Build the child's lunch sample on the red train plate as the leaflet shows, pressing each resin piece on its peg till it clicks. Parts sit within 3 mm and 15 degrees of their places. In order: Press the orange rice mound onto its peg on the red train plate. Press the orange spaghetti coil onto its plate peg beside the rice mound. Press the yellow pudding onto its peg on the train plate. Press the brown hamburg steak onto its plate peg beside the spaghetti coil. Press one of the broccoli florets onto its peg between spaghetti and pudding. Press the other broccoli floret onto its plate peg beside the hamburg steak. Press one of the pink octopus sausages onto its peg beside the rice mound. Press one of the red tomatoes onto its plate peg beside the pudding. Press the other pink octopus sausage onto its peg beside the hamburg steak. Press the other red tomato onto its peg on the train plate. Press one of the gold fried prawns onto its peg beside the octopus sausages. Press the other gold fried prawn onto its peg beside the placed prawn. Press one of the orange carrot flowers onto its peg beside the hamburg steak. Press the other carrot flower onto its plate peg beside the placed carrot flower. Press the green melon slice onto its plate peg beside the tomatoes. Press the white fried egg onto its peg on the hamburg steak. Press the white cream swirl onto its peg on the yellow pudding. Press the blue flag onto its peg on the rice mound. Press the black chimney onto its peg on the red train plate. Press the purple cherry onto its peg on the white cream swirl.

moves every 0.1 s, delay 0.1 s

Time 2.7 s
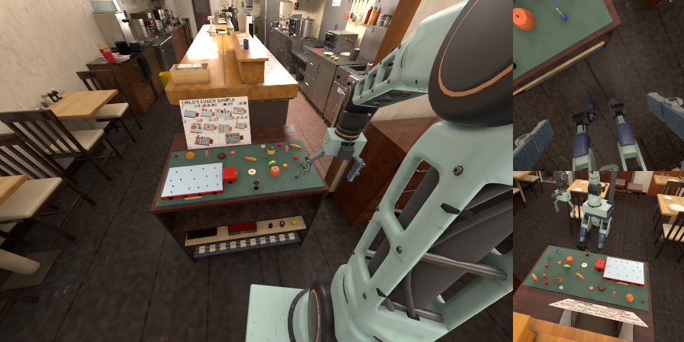C546 R563616348500600500600500491138e542508272

hold
B501501500
B504505500
B509511500
B513516500
B517520500
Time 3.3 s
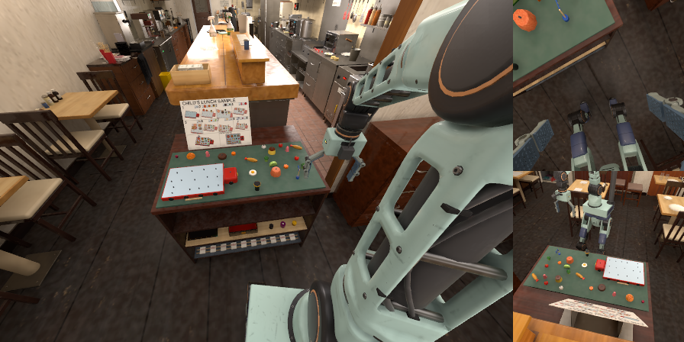C546 R563616349500600501600500492138e542508272

B520524500
B523528500
B525531500
B528534500
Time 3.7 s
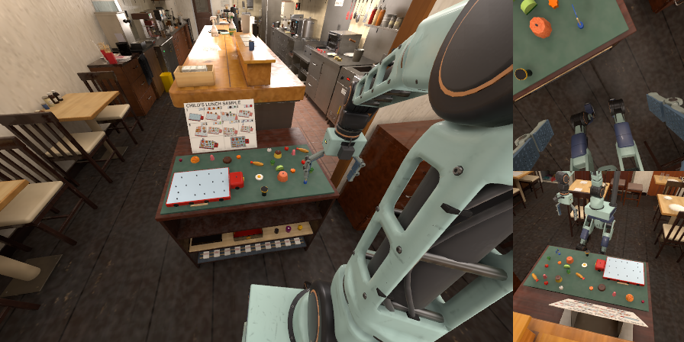C546 R563616348500600500600500492138e542508272

B529536500
B529536500
B530536500
B529535500
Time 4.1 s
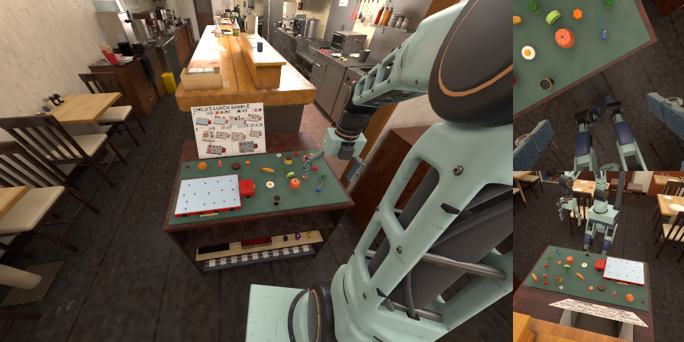C546 R563616348500600500600500491138e542508272

B528535500
B527533500
B525530500
B522526500
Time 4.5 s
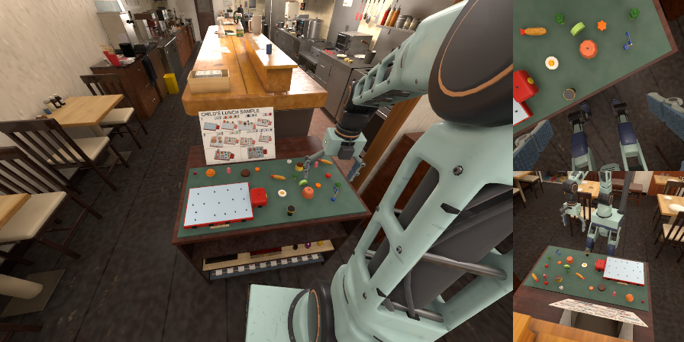C546 R563616348500600500600500491138e542508272

B518522500
B515518500
B511513500
B506508500
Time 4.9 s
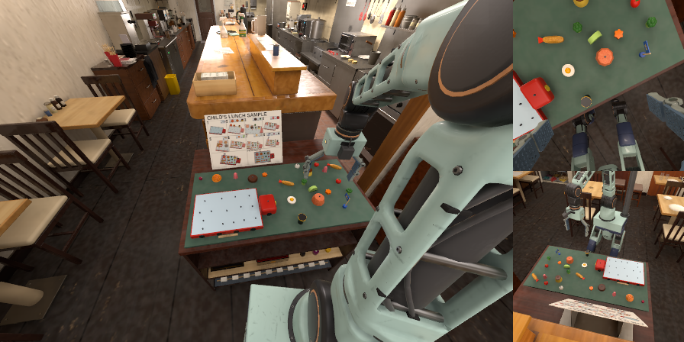C546 R563616348500600500600500491138e542508272

B502503500
hold
hold
hold
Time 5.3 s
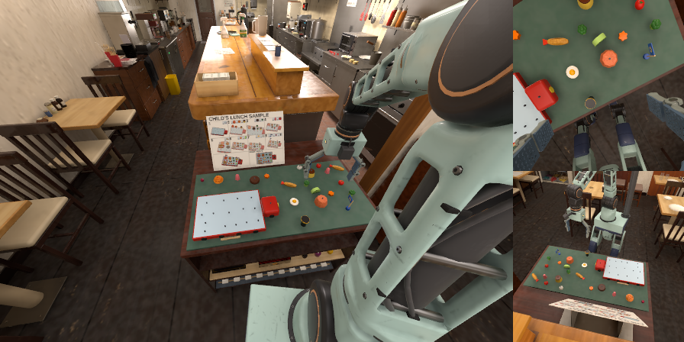C546 R563616348500600500600500491138e542508272

hold
R502494502500499500460
R505488506500499500460
R513487515500498500460
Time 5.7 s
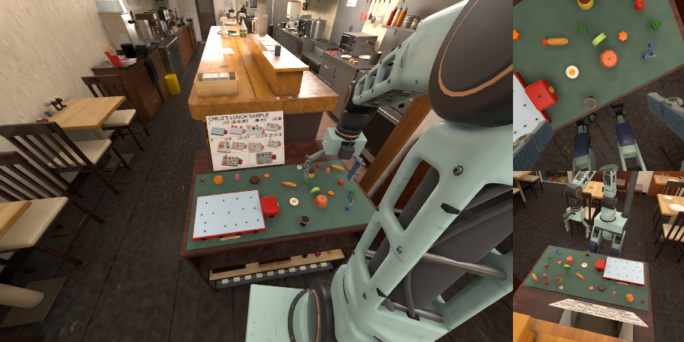C546 R563615349500600500600500492138e542508272

R521491524500496500460
R522501525500496500460
R518512521500497500472
R514527516500496500500
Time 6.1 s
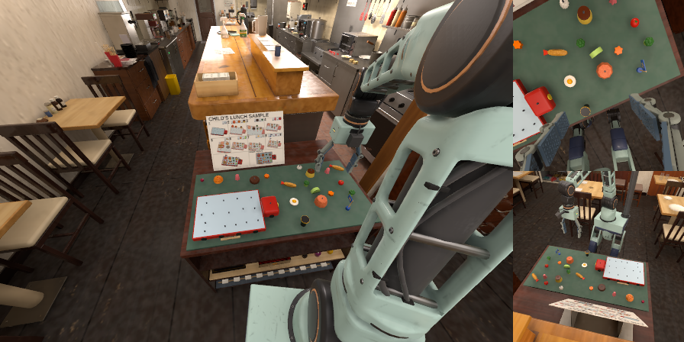C546 R571612357500600500600500497090e544510279

R512540513500495500500
R508548510500495499500
R505551506501495499500
R502551503501494500500
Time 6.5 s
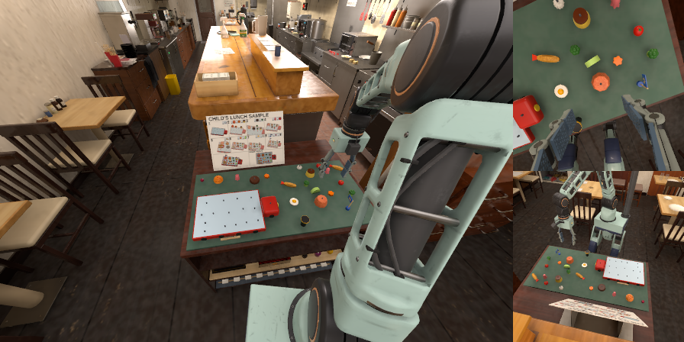C546 R576627363500600499600500503077e549516291

R502551502501494500500
R501547502501495500500
R500540501501496500500
R500528499
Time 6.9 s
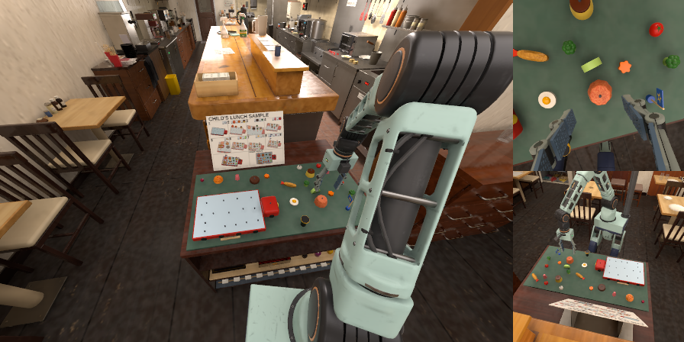C546 R577649365499600500599501512077e553523302

R500517499500499499500
R500507500
R500502501
hold
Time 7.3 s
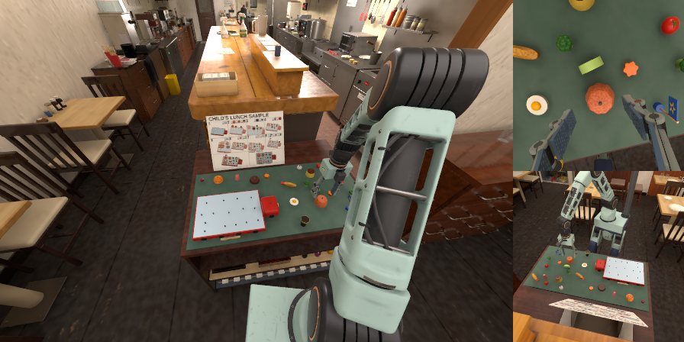C546 R577658364500600499599500514077e555526306

hold
R501509500
R502518500
R502523500
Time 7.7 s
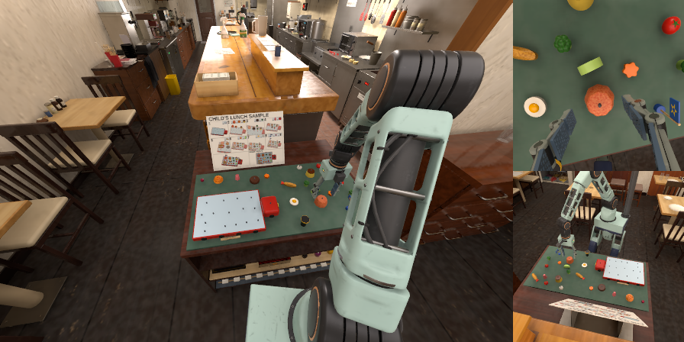C546 R578661365500600500599500514077e555527307

R501522500
R499519500
R499516500501499500500
R500510500
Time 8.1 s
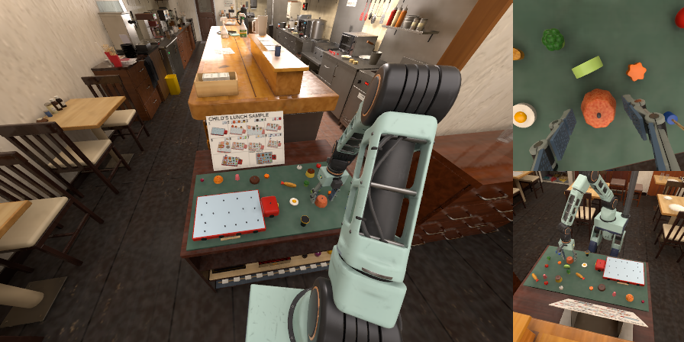C546 R578670365500600500599500514077e557532312

R501506499
R500502500
hold
R500500500500500500460
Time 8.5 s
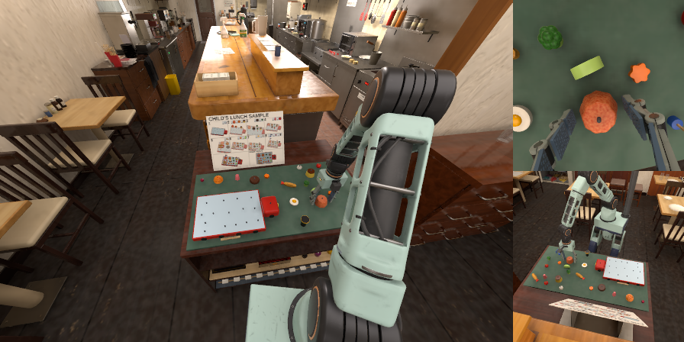C546 R578672365500600500599500515077e558533313

R500500500500500500460
R500500500500500500460
R500500500500500500460
R500500500500500500460
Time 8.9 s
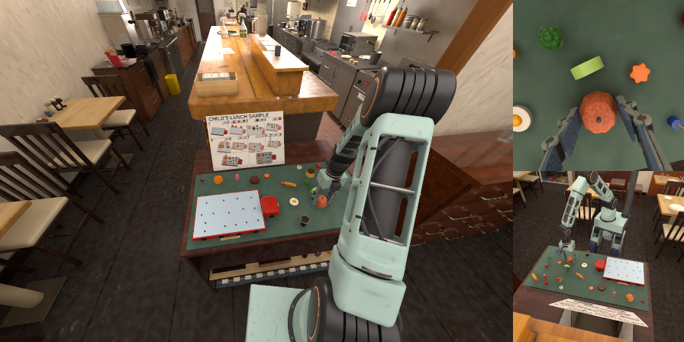C546 R578672365500600500599500515056e558533313

R500500500500500500490
R500499500500500500490
R499492500500501500490
R496484500
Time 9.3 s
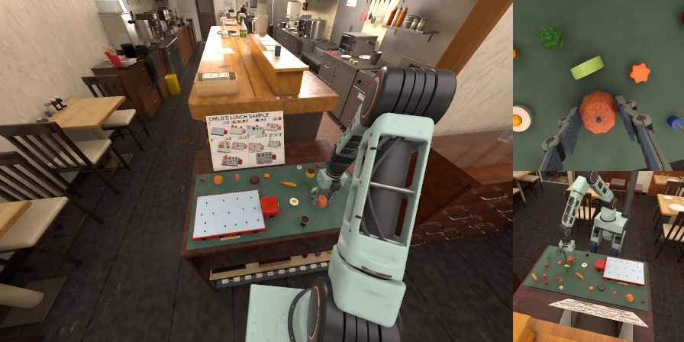C546 R578672364500600500599500515056e558533313

R488476499500501500500
R478472499
R467473499499502500500
R457478498499503501500
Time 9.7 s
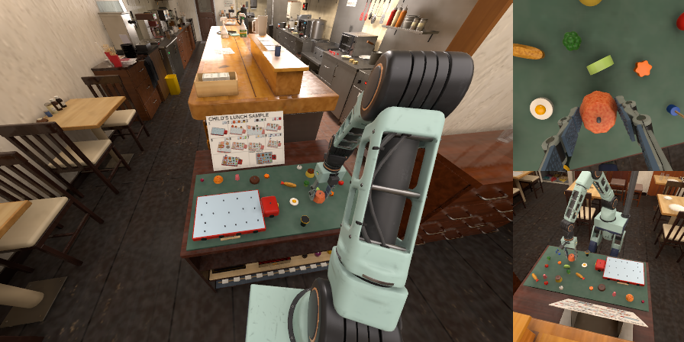C546 R571661364500600501599499513056e553527308

R450485498
R448490498500502500500
R446494498500503500500
R446496498
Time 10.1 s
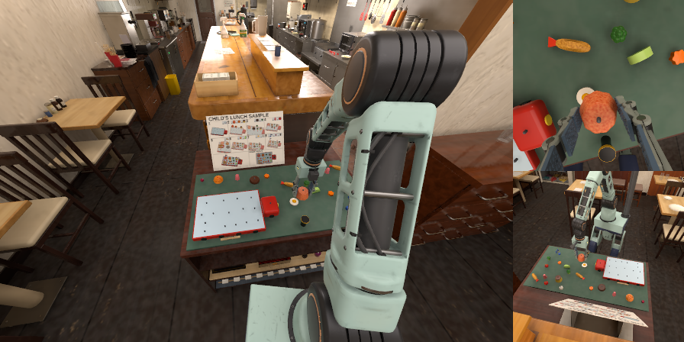C546 R549655363500600500600500509056e542522303

R447498498500502501500
R447499499500503501500
R446499499
R445500498500502500500
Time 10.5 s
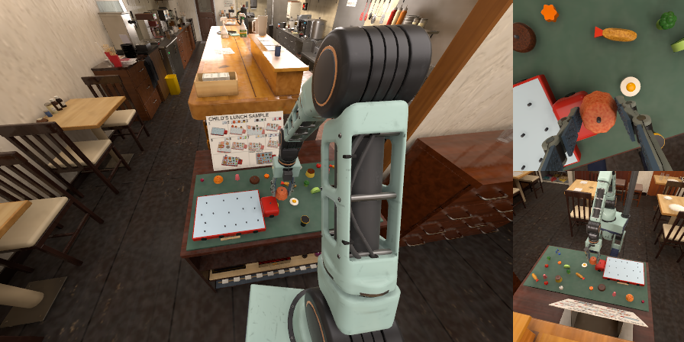C546 R525654363500600500600500505056e531521302

R446500498500503500500
R446500498
R446500498500502501500
R447500498500502501500
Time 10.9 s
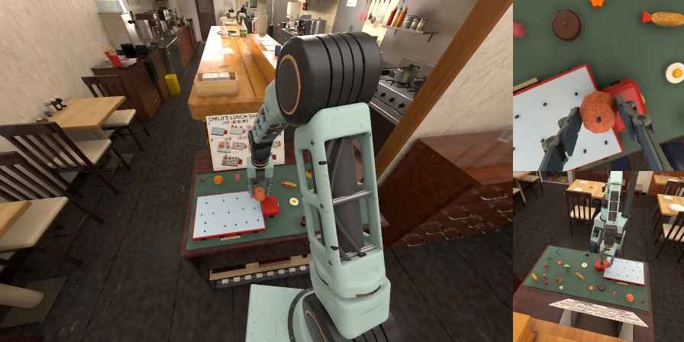C546 R501654362500600500600500502056e520522301

R446500498500502500500
R446500498500503500500
R446500499
R447500499500502501500
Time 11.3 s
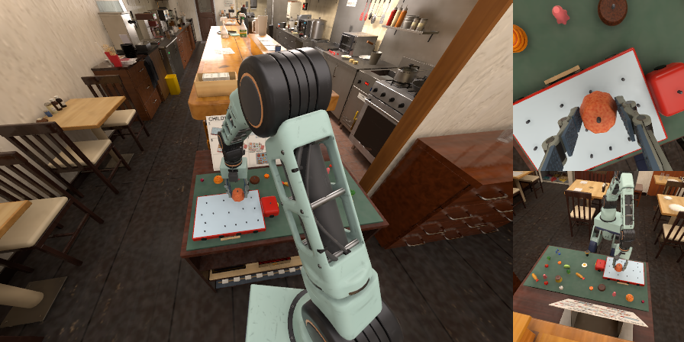C546 R478654361501600500600499498056e509526302

R446502498500503501500
R446503498
R450504498501502500500
R458505499
